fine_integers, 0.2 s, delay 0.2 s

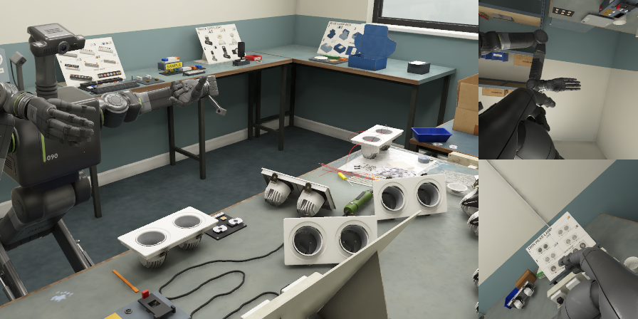R 529 -151 1241, 56 80 -21, 81 -58 -4, 96, tips 15 -12 123, 21 106 124, 4 106 125, -13 107 122, -28 104 102. L 435 235 1224, 68 -51 53, 30 85 44, 72, tips 15 12 123, 15 -106 124, 6 -43 75, -10 -40 66, -21 -39 60. Base. Camera 1499 -721 1572, -62 69 -37, 74 67 1
52935,-15129,124111,-18498,-9189,-14620,9600,1494,-1203,12307,2112,10564,12424,395,10632,12533,-1255,10667,12163,-2815,10435,10223,43487,23536,122358,5713,8393,-902,7175,1510,1229,12299,1504,-10551,12363,599,-4342,7467,-960,-3984,6633,-2138,-3879,5999,0,0,0

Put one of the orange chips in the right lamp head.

52991,-15125,124090,-18481,-9191,-14632,9600,1492,-1200,12307,2112,10562,12425,393,10631,12533,-1256,10666,12164,-2815,10434,10224,57421,26501,112466,-523,13934,-2355,7160,1500,1198,12309,1493,-10573,12414,614,-4306,7382,-961,-3988,6616,-2122,-3880,5994,-9,14,0
